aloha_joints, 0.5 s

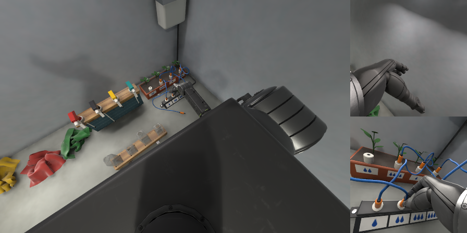R joints 6 13 3 78 12 -44 26, 528 -305 76, 12 25 -96, 89 -45 0, 0, tips 10 32 105, 14 47 106, 5 36 57, -9 35 51, -18 34 46. L joints 47 95 -6 143 61 -67 139, 436 282 709, 77 -56 -31, -60 -80 -3, 81, tips 13 10 103, 18 -89 104, 3 -89 105, -11 -90 102, -24 -88 86. Torso joints 915. Base. Head -34 66. Camera 103 -32 782, 34 -23 -91, -56 -83 0
[0.822, 1.652, -0.108, 2.495, 1.062, -1.178, 2.418, 1.00, 0.013, 0.010, 0.103, 0.018, -0.089, 0.104, 0.003, -0.089, 0.105, -0.011, -0.090, 0.102, -0.024, -0.088, 0.086, 0.096, 0.229, 0.055, 1.355, 0.215, -0.772, 0.462, 0.00, 0.010, 0.032, 0.105, 0.014, 0.047, 0.106, 0.005, 0.036, 0.057, -0.009, 0.035, 0.051, -0.018, 0.034, 0.046, 0.915, 0.000, 0.000, 0.000, -0.593, 1.148]

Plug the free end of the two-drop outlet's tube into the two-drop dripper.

[0.823, 1.653, -0.110, 2.496, 1.061, -1.177, 2.420, 1.00, 0.013, 0.010, 0.103, 0.018, -0.089, 0.104, 0.003, -0.089, 0.105, -0.011, -0.090, 0.102, -0.024, -0.088, 0.086, 0.094, 0.230, 0.056, 1.359, 0.214, -0.776, 0.464, 0.22, 0.013, 0.018, 0.105, 0.013, 0.060, 0.105, 0.005, 0.036, 0.062, -0.009, 0.034, 0.056, -0.018, 0.033, 0.050, 0.916, 0.000, 0.000, 0.000, -0.593, 1.147]
